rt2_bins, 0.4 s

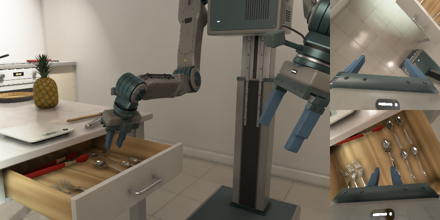R 615 -231 755, -6 -44 -90, -95 30 -9, 30. L 709 282 901, 13 -35 -93, -80 -59 11, 110. Camera 1243 394 1047, -81 -55 -21, -56 83 -1

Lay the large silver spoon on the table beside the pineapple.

0 106 108 127 122 143 161 186 128 128 128 128 128 128 0
